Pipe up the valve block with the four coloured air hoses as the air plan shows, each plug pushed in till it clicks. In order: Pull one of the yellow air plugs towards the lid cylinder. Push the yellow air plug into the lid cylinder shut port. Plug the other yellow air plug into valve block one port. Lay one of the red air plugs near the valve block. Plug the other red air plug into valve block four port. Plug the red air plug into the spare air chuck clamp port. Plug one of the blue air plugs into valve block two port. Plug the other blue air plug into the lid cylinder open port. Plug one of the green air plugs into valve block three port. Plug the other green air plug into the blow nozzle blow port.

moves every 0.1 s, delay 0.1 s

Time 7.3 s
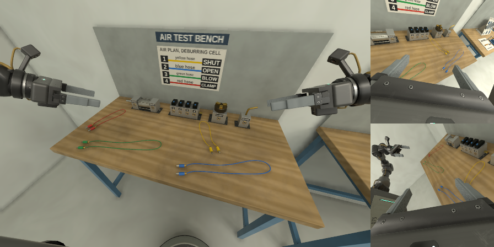C541 R559549325415544530549541577110e650560269 L427553342570553548562486423110e346555273

hold
R500498500 L500498500
R500494500e500494500 L500494500e500494500
R500487500e500487500 L500487500e500487499
R500481500e500482501 L500481499e501483501
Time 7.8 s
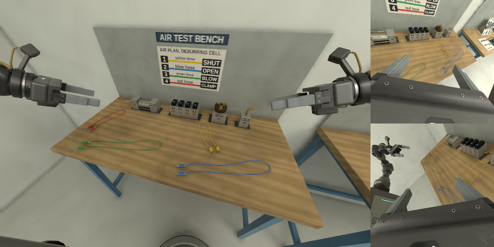C541 R559548325415544530549541577110e650560269 L427553342570553548562486423110e346556273

R500478499e499481502 L500478499e502483505
R500478499e499480501 L500477500e502482504
R500480500e500480500 L500480501e500481501
R500482500e500482500 L500482500e500482500
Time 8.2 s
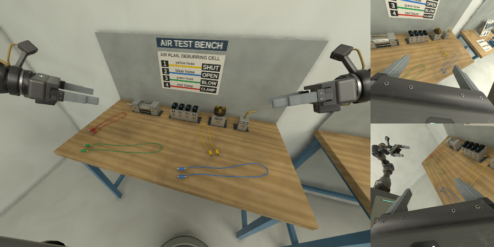C541 R559547325415544530549541577110e650560270 L427551342570553548562486423110e347556274

R500483500e500484500 L500484500e500483500
R500483500e500483500 L500483500e500484501
R500484500e500484500 L500484500e500484500
R500484500e500484500 L500484500e500483499
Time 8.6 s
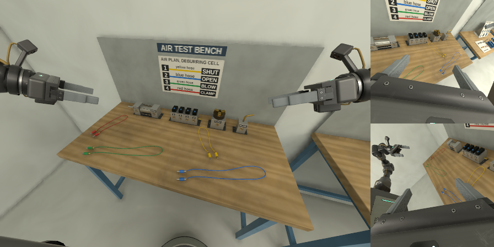C541 R559546325415544530549541577110e650559270 L427551342570553548562486423110e347555274

R500482500e500482500 L500482500e500481500
R500478500e500478500 L500478500e500478499
R500480500e500480499 L500480499e500479499
R500479499e500479500 L500479499e500479500
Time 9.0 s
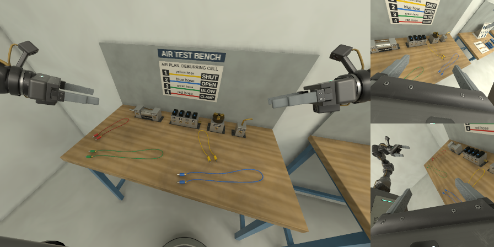C541 R559547325415544530549541577110e650560270 L427551342570553548562486423110e347556274

R500477500e500477500 L500477500e500477500
R500476500e500476500 L500476500e500475499
R500475500e500475500 L500475500e500475500
R500475500e500475500 L500475500e500475500
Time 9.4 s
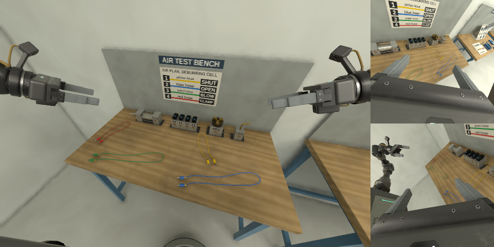C541 R559547325415544530549541577110e650561270 L427552342570553548562486423110e347557274

R500478500e501477499 L500477500e500475499
R500482500e501479497 L500482500e498476494
R500488500e501486497 L500488500e499483495
hold
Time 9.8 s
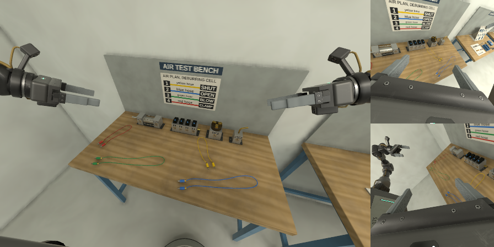C541 R559549325415544530549541577110e650561269 L427553342570553548562486423110e346557273

hold
hold
R500499500 L500499500
hold
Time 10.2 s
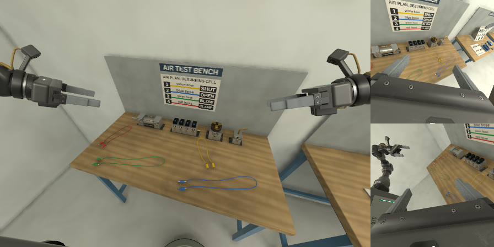C541 R559549325415544530549541577110e650560269 L427553342570553548562486423110e346555273

hold
B504500498
B514500493
B528500486
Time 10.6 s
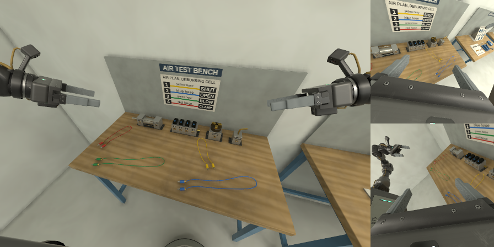C541 R559549325415544530549541577110e650560270 L427553342570552548562487423110e346556273

B542499479
R503503509 L503503510 B551499474
B557499472
B557499473
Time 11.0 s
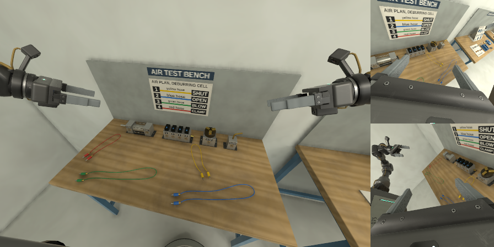C541 R559549325415544530549541577110e649560267 L427553342570553548562486423110e346555268

B554499473
L500498495 B546499477
B535499483
R499499497 B520500490
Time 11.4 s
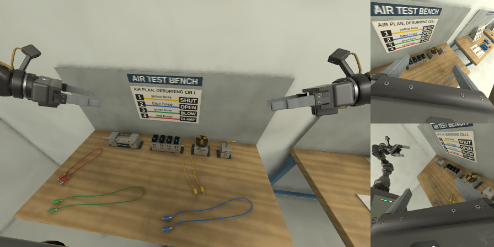C541 R559549325415544530549541577110e649560267 L427553342570553547562486423110e346555269

hold
hold
hold
hold
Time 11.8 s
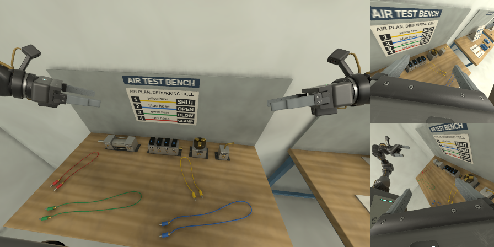C541 R559549325415544530549541577110e650560269 L427553342570553548562486423110e346556273

L500501503
hold
hold
hold
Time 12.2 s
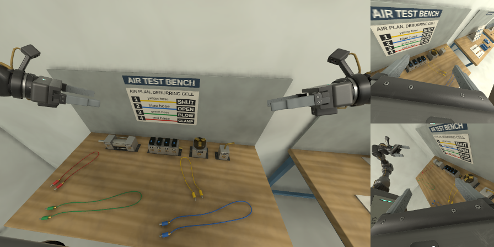C541 R559549325415544530549541577110e650560268 L427553342570553547562486423110e346555272

hold
hold
hold
L509506504500503500460
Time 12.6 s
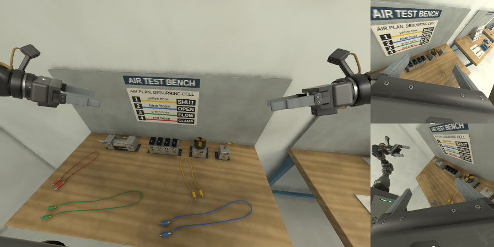C541 R559549325415544530549541577110e650560270 L427553342570553548562486423110e346555273

L519513505499507500460
L533522508499513500460
L542528510499517499460
L550534511498520499460
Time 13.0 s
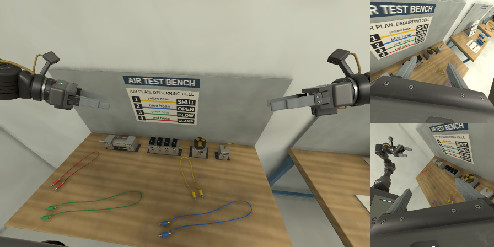C541 R559549325415544530549541577110e650560270 L436559344576553538552486416069e349559280

L553537510498520500465
L555538506499520501500
L555537502500520501500
L553537498501520501500e535518536
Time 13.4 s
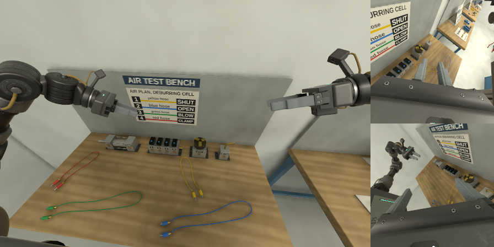C541 R559549325415544530549541577110e650560269 L457574347583554514527484405026e361568298

L552538495501520501500e533512531
L550539492502519501500
L550540489502519502500
L548542486503519503500
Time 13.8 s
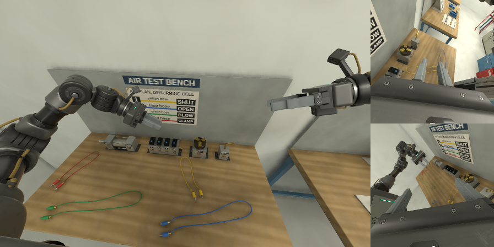C541 R559549325415544530549541577110e650560269 L478589345583555492500486401026e375575312

L547543483503519503500
L544544481504520503500e539505522
L541545479505520504500e540502521
L537547476506521505500
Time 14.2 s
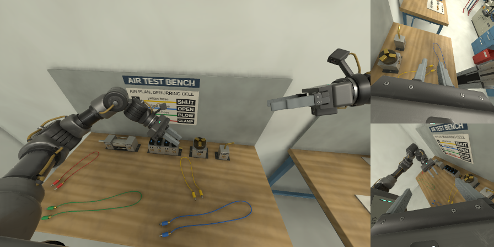C541 R559549325415544530549541577110e650560269 L496607338576559472473489404026e392580322

L533549475507521505500
L529553474508523505500
L525555474509524506500e548499514
L518556476511525507500e548495512
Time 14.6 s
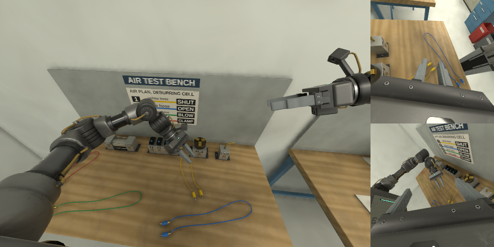C541 R559549325415544530549541577110e650560269 L509627328561567457446495416026e410583329

L511557478512527507500e549491511
L504556483513528508500e549490508
L498552490514527508500e547491505
L493547495514526507500e545489504
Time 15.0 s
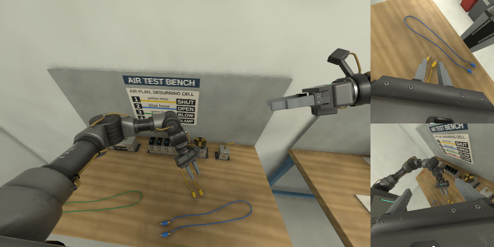C541 R559549325415544530549541577110e650560269 L513650321536580451419500442026e430580333

L491540498512524506500e541489502
L492530500510519505500
L494520501507513504500
L496510500504507502500
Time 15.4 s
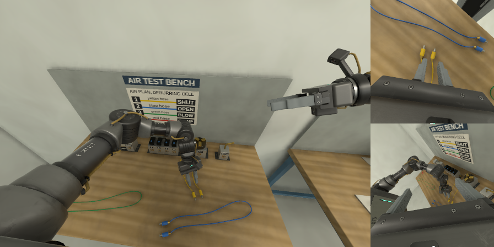C541 R559549325415544530549541577110e650560269 L510665320515589456405501469026e445577333

hold
hold
L500500500
hold
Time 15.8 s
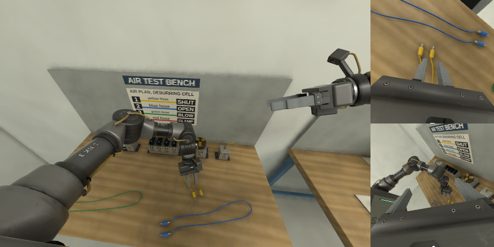C541 R559549325415544530549541577110e650560269 L509666320512590458404500473026e448576333

L501505498
L502514494
L503525489e508512496
L505534485e512515494
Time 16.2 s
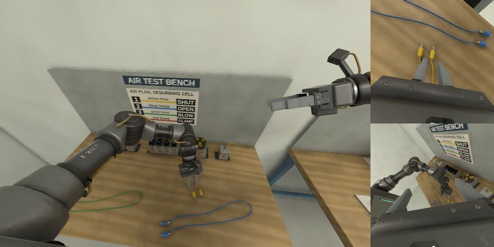C541 R559549325415544530549541577110e650560269 L510670318512590457404500473026e449578333

L504533485e511518493
L504525487501500500500
L502514493501500500500
L500507497
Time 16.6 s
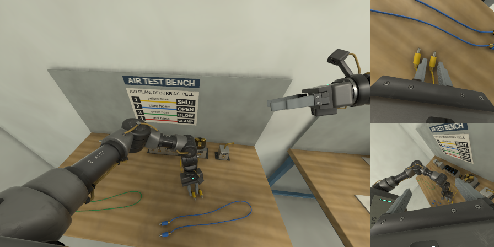C541 R559549325415544530549541577110e650560269 L512682313512590458404500473026e453585330

hold
L500500500
L500499500500500500474
hold
hold
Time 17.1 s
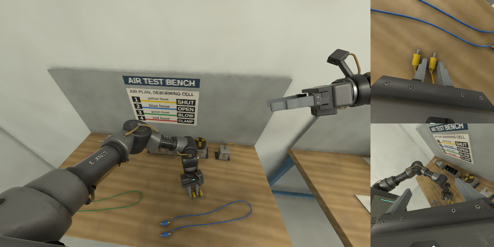C541 R559549325415544530549541577110e650560269 L512683313512590458404500473026e453586329

hold
hold
hold
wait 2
L499489501
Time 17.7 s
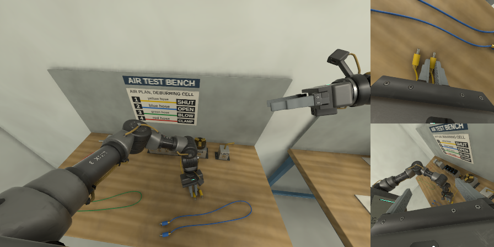C541 R559549325415544530549541577110e650560269 L512683313512590458404500473013e453586330

L497477503500499500500
L488464505500492500500
L477460503500484500500
L466468501500476500500
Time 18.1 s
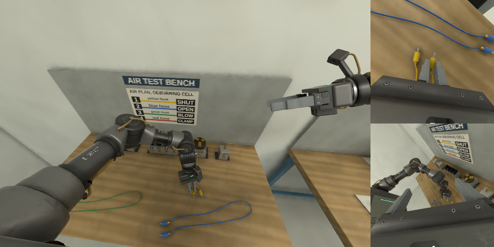C541 R559549325415543530549541577110e649560269 L508673314514590459406500466013e448581332

L458481498499470500500
L454490496499467499500
L453493496500467499500
L454495496500467500500
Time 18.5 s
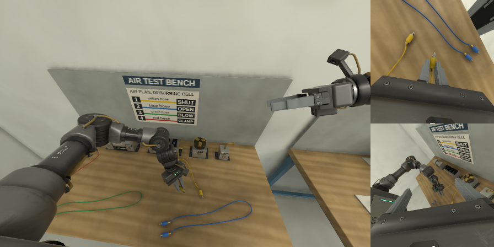C541 R559549325415544530549541577110e650560269 L493665313530590469427500431013e419579332

L454496497499467500500
L454496500499466500500
L454496504500467500500
L454498509500467500500
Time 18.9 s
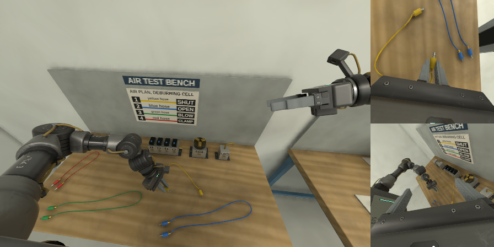C541 R559549325415543530549541577110e650560269 L474663313541590485466500406013e390581321

L454499512500467500500
L454500516500466500500
L454500520500467500500
L454501525501466500500e469489468
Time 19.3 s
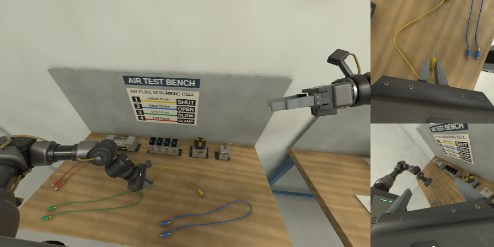C541 R559549325415544530549541577110e650560269 L456663318543590505511500401013e370579306

L453502528501467501500
L454502532500467500500
L454503535500466500500
L454504538500466500500
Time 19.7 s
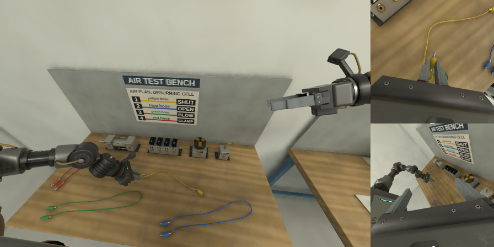C541 R559549325415544530549541577110e650560269 L437663330537590523554499416013e359575294

L454505541501467501500
L454505541500467501500
L455505541500467500500
L456506542501468500500
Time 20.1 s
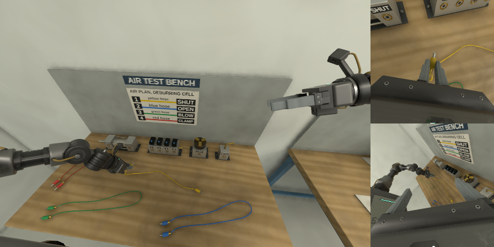C541 R559549325415544530549541577110e650560269 L419665347522590537586500450013e356574290

L459508544501470501500
L469512545500477501500e515507520
L482515544500484501500e520509525
L494514537e520509523
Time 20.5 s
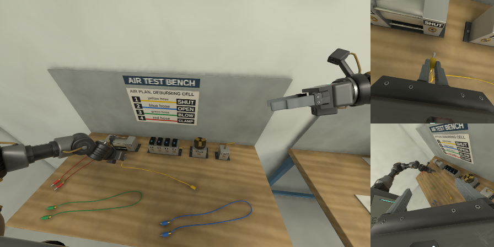C541 R559549325415544530549541577110e650560269 L405669364507590543599499484013e359576294

L501511526e517509518
L502506514e510506510
L502502504500500500500e504502504
L500500500
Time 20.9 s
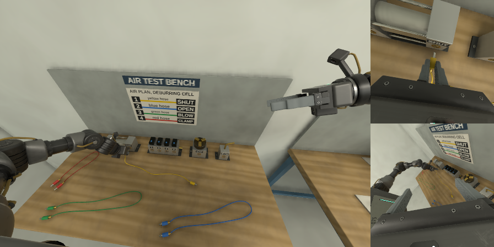C541 R559549325415544530549541577110e650560269 L404673373505590543599500489013e366579301

hold
hold
L501500504
L502500509
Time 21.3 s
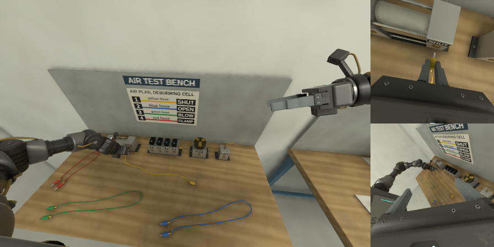C541 R559549325415544530549541577110e650560269 L404673373505590543599500489013e366579301

L502500511
L502500510
L501499510501500500500
L501499510
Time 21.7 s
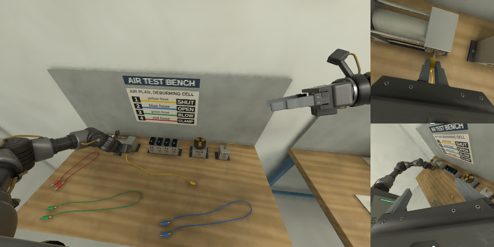C541 R559549325415544530549541577110e650560269 L404674377505590543599500489013e368580303

L501499512
L502500514
L502500514
L502500514
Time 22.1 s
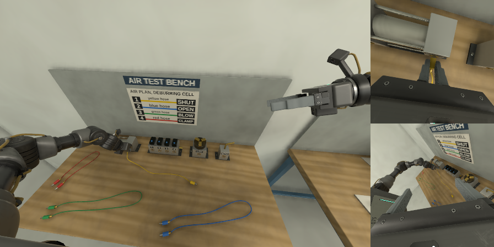C541 R559549325415544530549541577110e650560270 L405673380505590543599500488013e370580306

hold
hold
R500501503 L502500510
hold
hold
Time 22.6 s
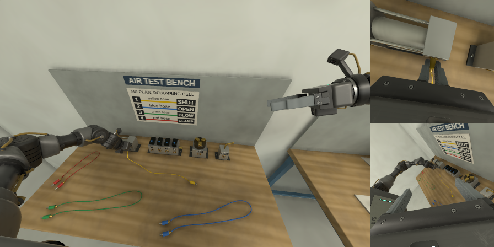C541 R559549325415543530549541577110e650560270 L405673382505590542599500488013e371580307

R500501504 L500500503
L500500498
L500500497
L501500498
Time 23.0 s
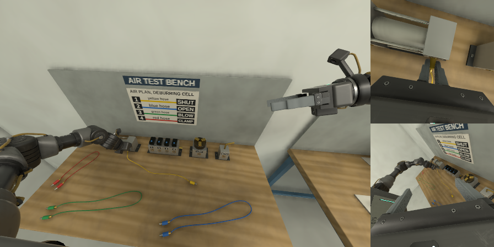C541 R559549325415544530549541577110e650560269 L405673380505590543599500489013e370580305

hold
R500500499 L501500498
hold
L500500498499501499512
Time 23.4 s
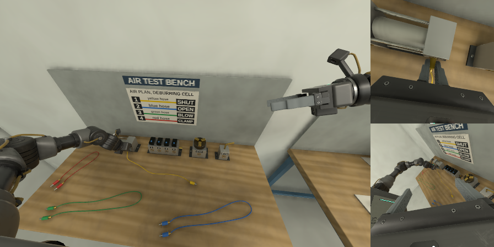C541 R559549325415544530549541577110e650560269 L405673380504590544599500489013e370580305

L500500499
L500500499500500500500
L501500500
L501500501500500500500
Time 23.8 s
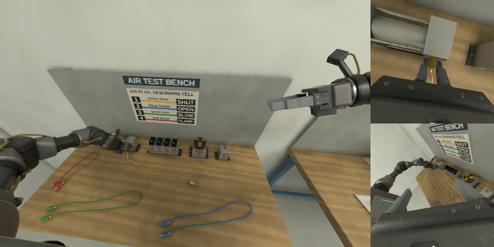C541 R559549325415544530549541577110e650560269 L405673380505590544599500489026e370580305

R500500500
L500495498
L500485493
L505472485500503500500
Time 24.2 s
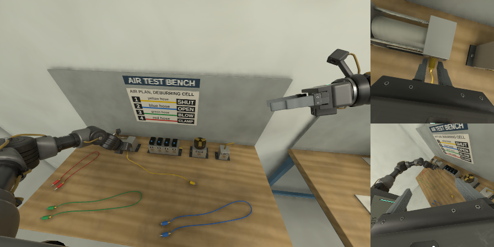C541 R559549325415544530549541577110e650560269 L405673380505590544599500488025e370580305

L516463476500509500500
L533465471500518500500
L550476471500526499500
R501500500 L561488473500532499500e504494507
